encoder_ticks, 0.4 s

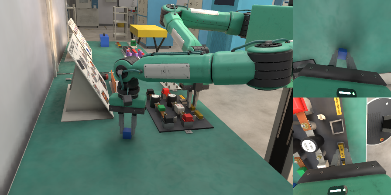R joints 95 17 -110 112 -93 72 5, 455 -2 829, 0 -1 -100, -100 0 0, 15. L joints 85 22 -96 60 89 -81 -72, 752 169 827, 0 1 -100, 94 -35 0, 27. Torso joints 570. Base. Camera 863 861 1229, -22 -90 -38, -97 22 4
3132,2245,800,3326,993,2865,2100,15,3019,2293,953,2730,3065,1126,1233,27,570,0,0,2048

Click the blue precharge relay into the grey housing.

3135,2245,802,3325,998,2867,2098,30,3018,2293,954,2728,3065,1127,1232,0,570,0,0,2048
